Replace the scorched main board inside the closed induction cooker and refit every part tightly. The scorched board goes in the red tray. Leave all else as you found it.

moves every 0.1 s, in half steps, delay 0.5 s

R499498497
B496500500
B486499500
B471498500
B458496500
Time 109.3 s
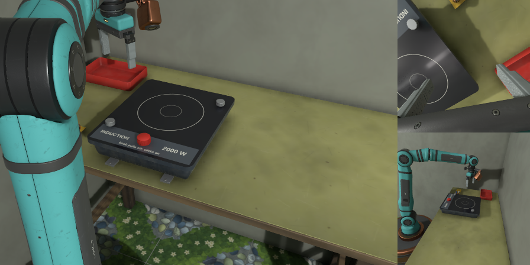C537 R446619489500600500429500571110

B447496500
B441495501
R501498498 B437495501
B438495500
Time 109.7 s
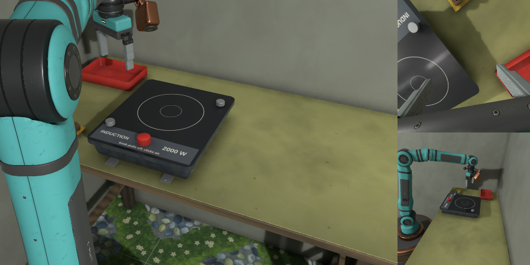C537 R442619486500600499429500571110

B443496500
B452497500
B463497501
B477498500
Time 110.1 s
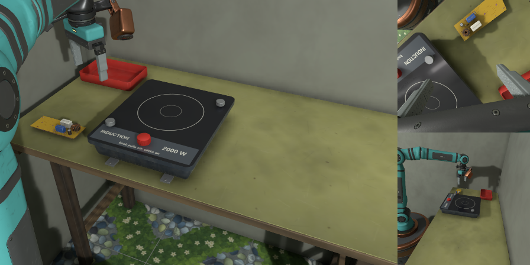C537 R428619469500600500429500571110

hold
hold
R505498498500500500460 B500500500
R522496489500498500460
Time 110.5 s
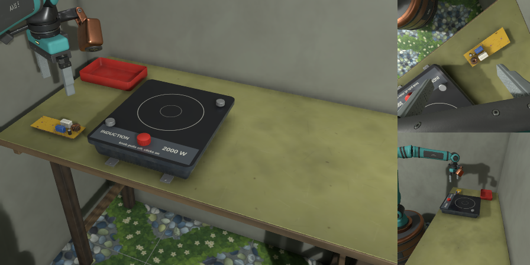C537 R412619451500600500429500571110

R547494480500494500460
R579496476500488500467
R599496473500484500500
R611496469502478501500
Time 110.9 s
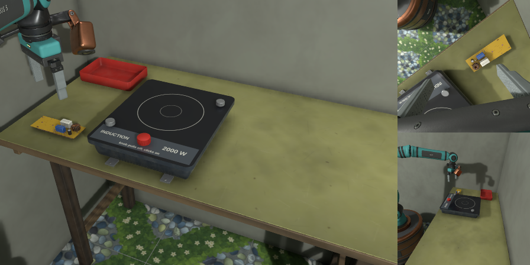C537 R412619450500600500429500571104

R617498467503476499500
R619498466501474498500
R619498466501472498500
R618500468501472498500
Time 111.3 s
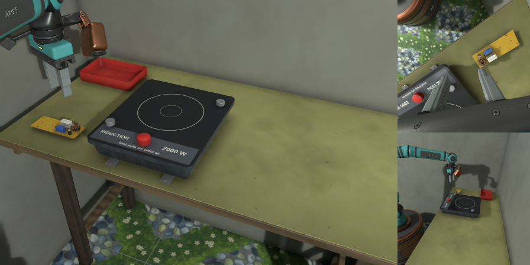C537 R421619447500600499426500567050

R617508467501474498500
R605524469499478497500
R588542473498482499500
R561554481500488500500
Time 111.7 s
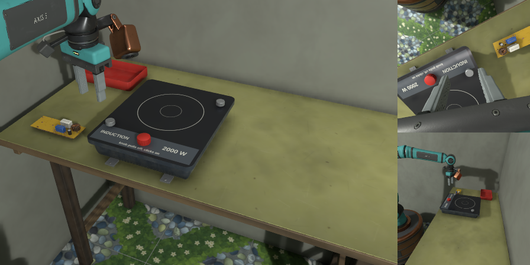C537 R444619440500600500416500554050

R534552490500492500500
R513536494
R503516497501498498500
hold
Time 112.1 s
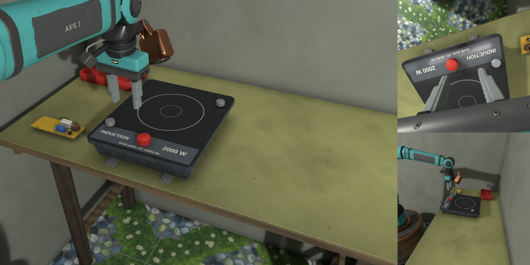C537 R463623435500600500409500541050

hold
hold
hold
hold
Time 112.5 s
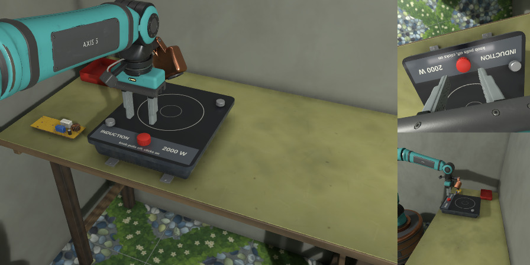C537 R468631434500600500407500537050

R499496497
R500494496
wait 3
R500524500
R499550502
R499570502
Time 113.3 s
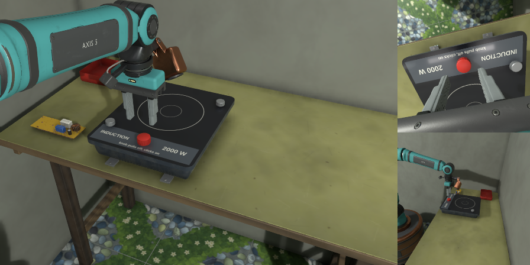C537 R468630434500600500407500537050

R500568500
R499556497
R499540497
R499522497
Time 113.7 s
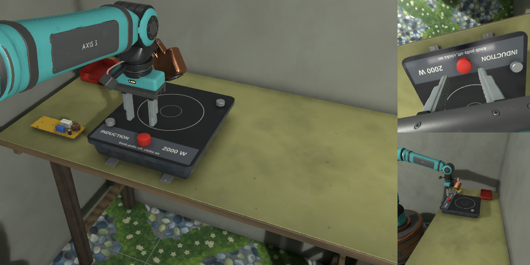C537 R468634434500600500407500537050

hold
hold
hold
R501496496500500500460
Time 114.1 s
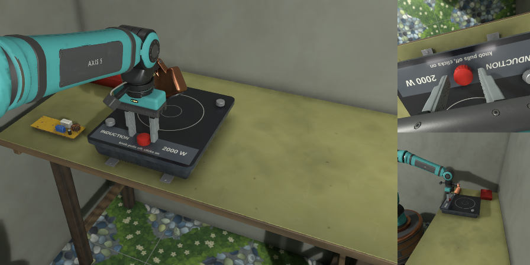C537 R468645434500600500407500537050

R501496498500500500460
R501496498500500500460
R499498497500500500490
R499496497500500500490
R499486497500500500490
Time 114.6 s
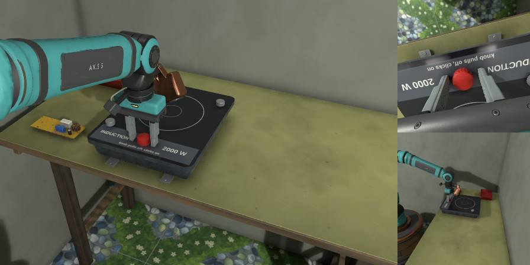C537 R468647434500600500407500537050

R499474497
R499462497
R497448501500502500500
R488452514500508500500
R473462535500516500500
R450470560500530500500
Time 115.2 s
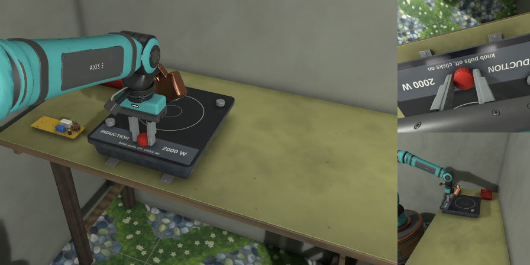C537 R468646434500600500407500537033

R432480578500544500500
R420490591500556500500
R420496593500562500500
R421498589502564501500
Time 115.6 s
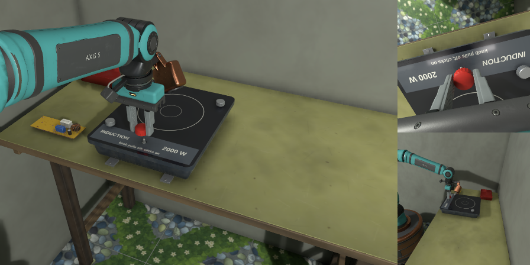C537 R467639436500600500408500540033

R425498586502566501500
R425500586502566501500
R426504587500566500500
R427524585500564500500
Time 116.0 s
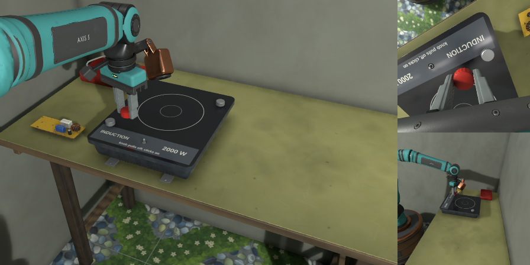C537 R453636452501600499426501567033

R432548578501564503500
R448580559501558503500
R465598538502550501500
R485600516500534500500
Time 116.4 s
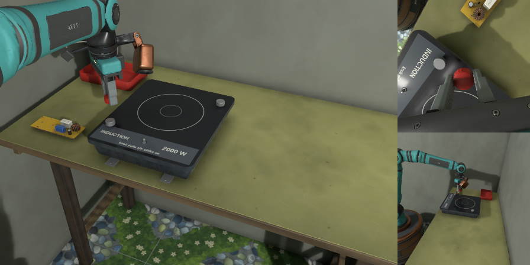C537 R440636468501600500459501591033

R494588504500520500500
R499562497
R499540497
R501518498
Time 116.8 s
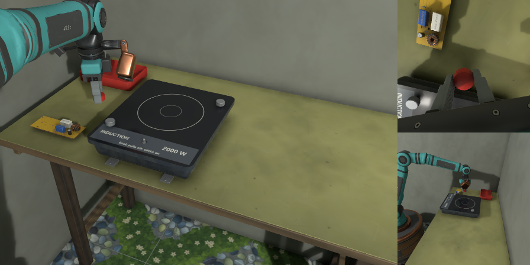C537 R430646480500600499491501600033

R501506498
hold
hold
R501500498500500500513
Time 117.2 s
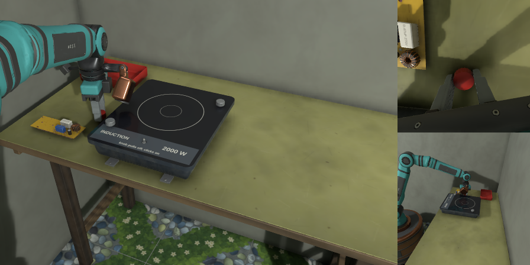C537 R429662481500600499504501600033

hold
hold
hold
R500486496
R500466496
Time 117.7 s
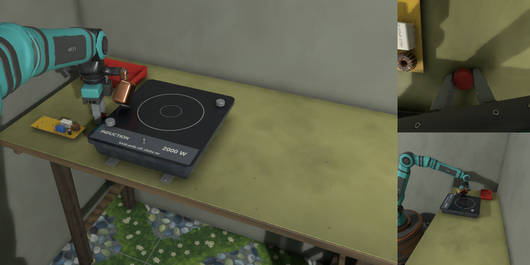C537 R429663481500600500504500600033

R499438497500512500500
R501412498500528500500
R504398489500550500500
R514392471500570500500
R529406443500586500500
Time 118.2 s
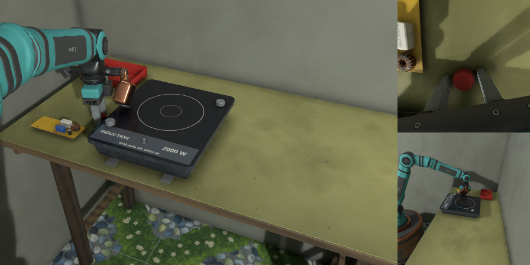C537 R429663481500600499504501600046

R544430416500594500500
R554462397500592500488
R555482390500584500500
R550496402500566500500
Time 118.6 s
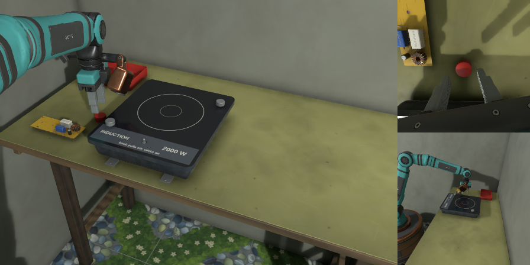C537 R429648481500600499524501597046

R539504419498544499500
R529506445498524499500
R514504469
hold
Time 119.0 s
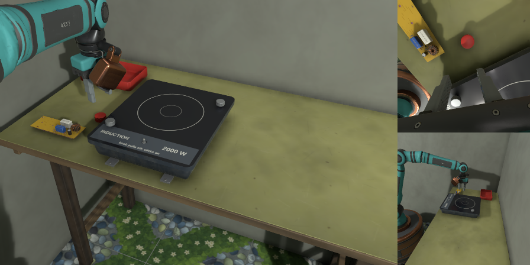C537 R436637468500600500567500574042

hold
hold
R499516497
R499536497
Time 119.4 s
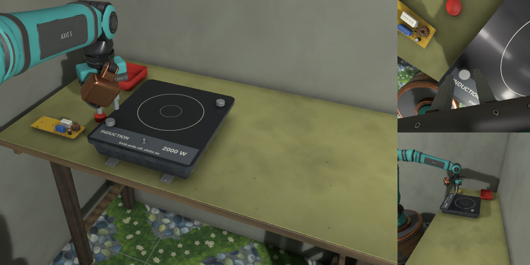C537 R444638453500600500588500548034

R499544497
R501536498
R501518498
hold
R499500497
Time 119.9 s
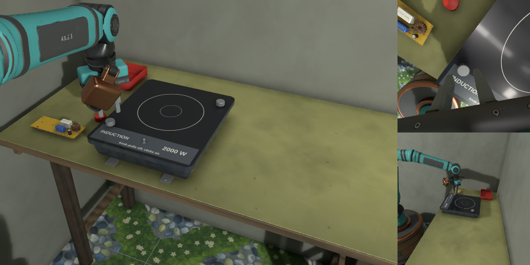C537 R444638452500600500588500548034

hold
hold
R501498498501500498466
hold
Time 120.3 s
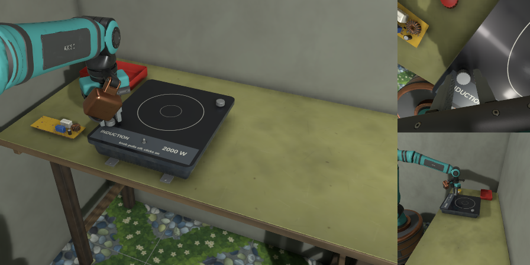C537 R444646452500600499588500548034

hold
R501496498502500501500
R501496498502476501500
R501496498502432501500
R501496498500394500500
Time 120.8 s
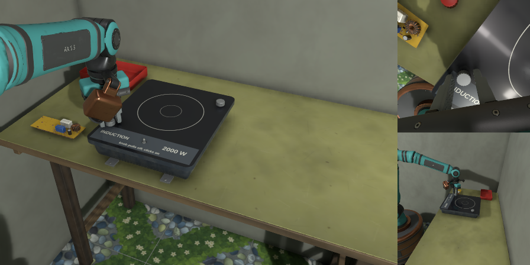C537 R444646452500600499588500548028

R501496498500374500500
R501496498500368500500
R501496498500368500500
R501496498500368500500
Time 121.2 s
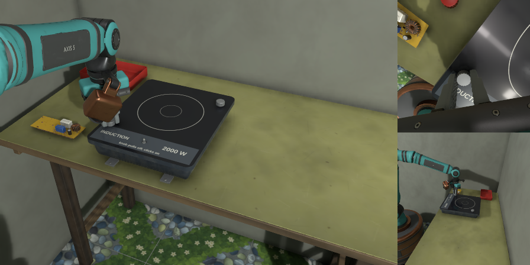C537 R444646452500600500584500554023

R501496498500368500500
R501496498500368500500
R501496498500368500500
R501496498500368500500
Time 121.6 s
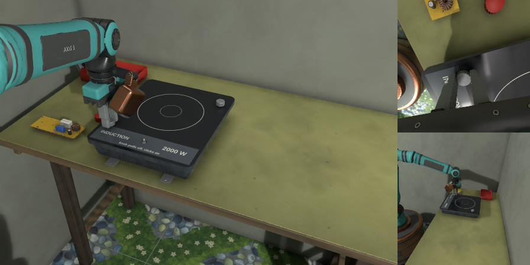C537 R444646452500600500533500594023

R501496498500368500500
R501496498502368501500
R501496498502368501500
R501496498502370501500
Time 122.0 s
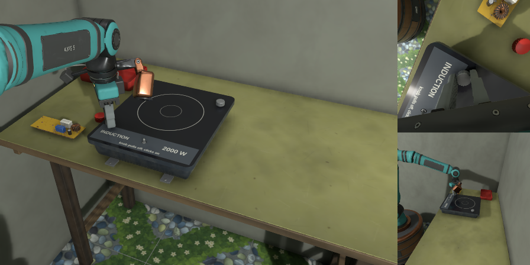C537 R444646452500600500454500589023

R501496498502370501500
R501496498500370500500
R501496498500368500500
R501496498500368500500
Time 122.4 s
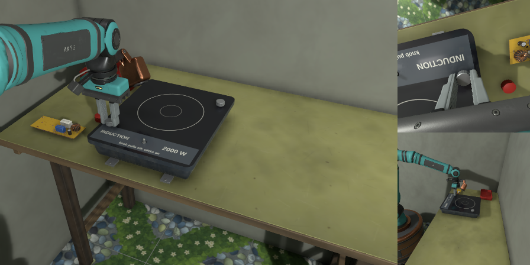C537 R444646452500600499401500517023

R501496498500368500500
R501496498500370500500
R499496497500370500500
R501496498500370500500
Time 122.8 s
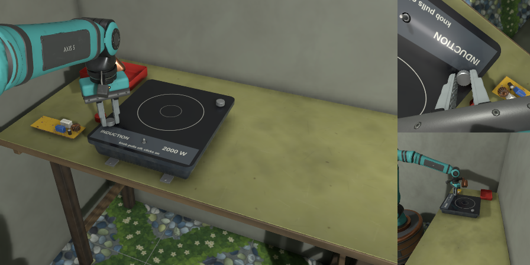C537 R444646452500600500414500449023

R501496498500368500500
R501496498500368500500
R501496498500368500500
R501496498500380500500
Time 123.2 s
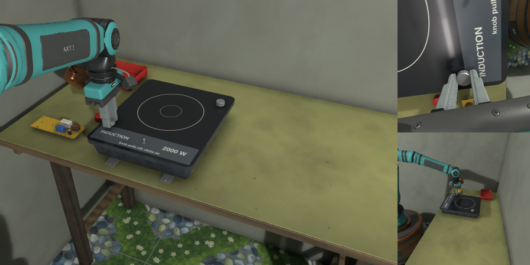C537 R444646452500600500479500402023

R501496498500420500500
R501496498500462500500
hold
hold
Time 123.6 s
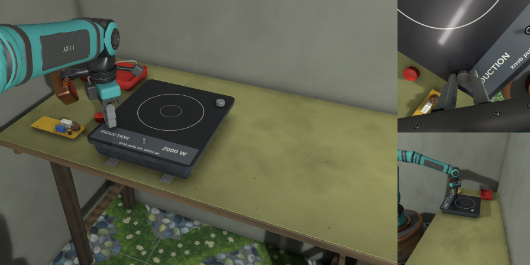C537 R444646452500600500565500424023

hold
R501496498500500500510
R501496498500500500509
hold
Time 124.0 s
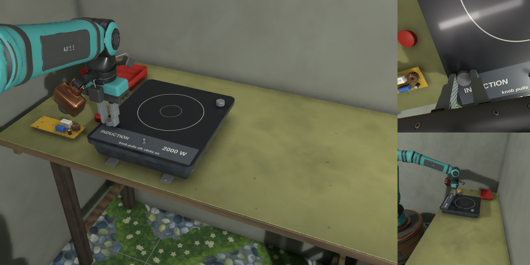C537 R444646452500600500592500460023

hold
R499498497500510500500
R499498497500550500500
R500498496500594500500
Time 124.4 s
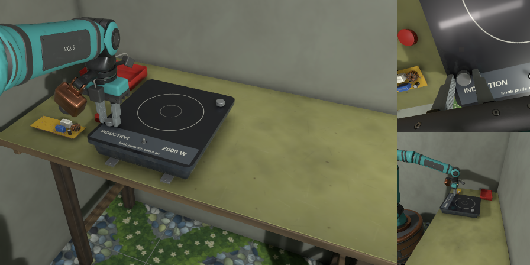C537 R444645452500600500592500461032

R500498496500622500500
R500496496500630500500
R501496498500630500500
R501496498502632501500
R501498498502632501500
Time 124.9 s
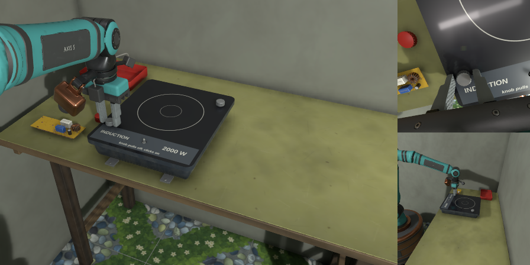C537 R444646452500600500584500446032

R499498497502632501500
R499498497500630500500
R499498497500630500500
R501496498500630500500
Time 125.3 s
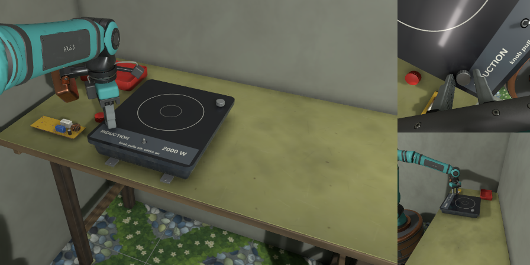C537 R444645452500600499530499404032

R501496498501632498500
R501496498501632498500
R499498497501632498500
R499498497500630500500
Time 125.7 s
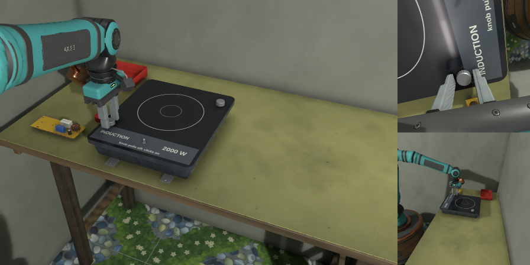C537 R444646452500600500442500419032

R499498497500630500500
R501496498500630500500
R501496496501632498500
R501496496501632498500
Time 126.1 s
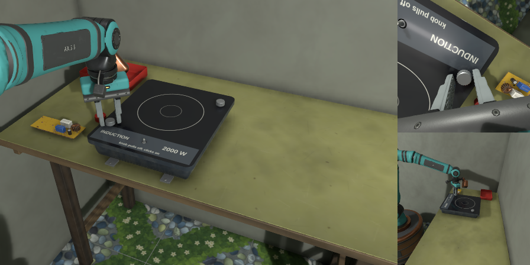C537 R444646452500600500403500477032

R499498497500632500500
R499498497500630500500
R499498497500630500500
R501496498500630500500
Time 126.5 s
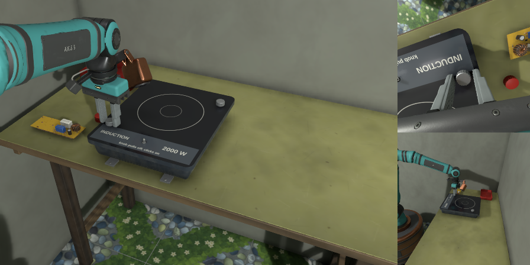C537 R444646452500600500416500555032

R501496498500626500468
R501496498500590500500
R501498498500546500500
R501498498500514500500
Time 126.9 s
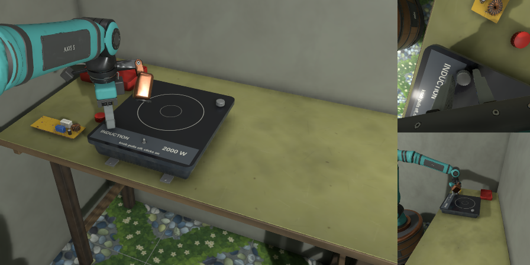C537 R444646452500600500493500600032

R499498497500498500500
R499498497500458500500
R499498497500414500500
R501498498500382500500
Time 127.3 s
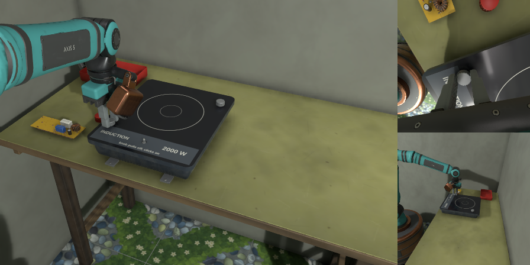C537 R444646452500600500557500582023

R501498498500372500500
R501498498500370500500
R501498498500368500500
R501498498500368500500
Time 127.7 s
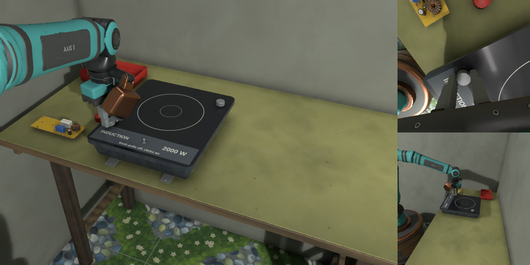C537 R444646452500600500554500584023

R499498497500368500500
R499498497500370500500
R499498497500370500500
R499498497500370500500
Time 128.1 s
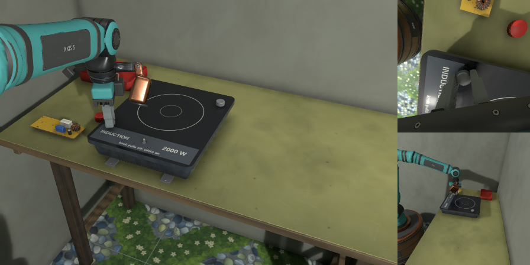C537 R444645452500600500471500596023

R501498498500368500500
R501498498500368500500
R501498498500368500500
R501498498500370500500
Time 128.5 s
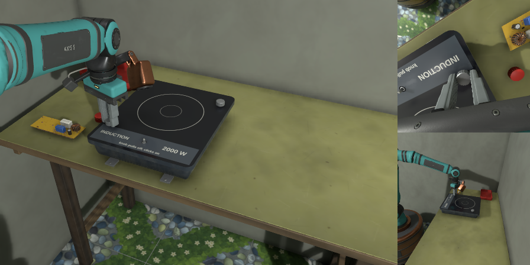C537 R444645452500600500411500545023

R501498498500370500500
R501498498500368500500
R501498498500368500500
R501498498500368500500
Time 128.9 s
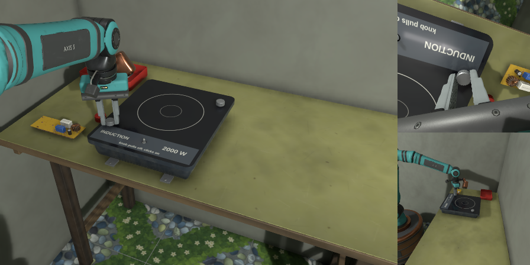C537 R444645452500600500403500475023

R501498498500370500500
R501498498500370500500
R501498498500370500500
R501498498500368500500
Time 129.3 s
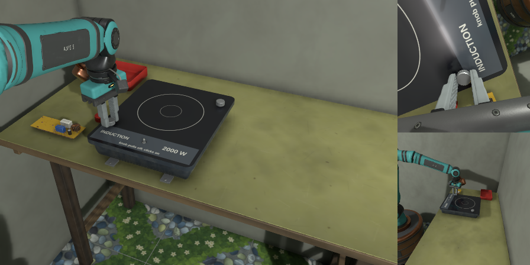C537 R444645452500600500461500408023

R501498498500370500500
R501498498500400500500
R501498498500446500500
R501498498500482500500
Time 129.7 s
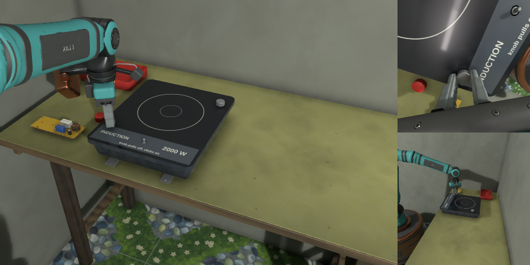C537 R444645452500600500540500408023

hold
hold
R501498498500500500510
R501498498500500500509
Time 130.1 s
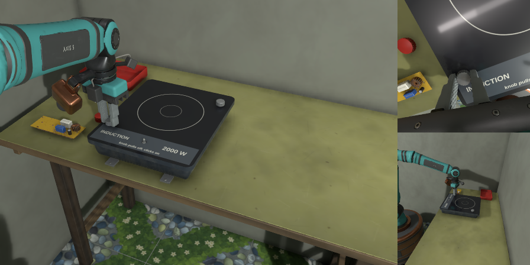C537 R444645452500600500588500453023

R501496498500502500500
R499496497500534500500
R499496497500576500500
R499498497500612500500
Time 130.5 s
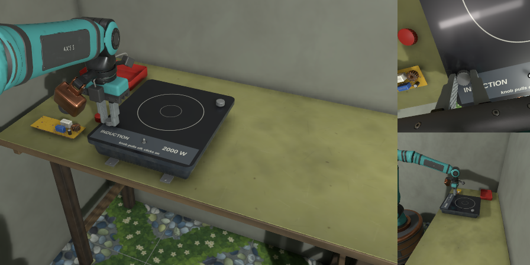C537 R444645452500600500592500461023

R501498498500628500500
R501498496500632500500
R501496496500632500500
R500496496502632501500
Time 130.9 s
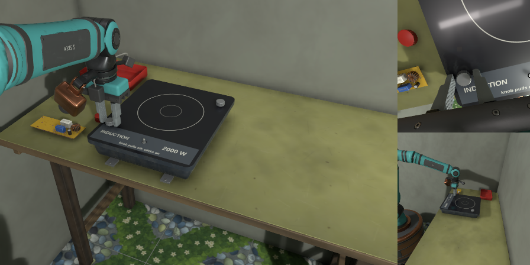C537 R444645452500600500587500451032

R499496497503630499500
R499498497501630498500
R501498498500630500500
R501498498500632500500
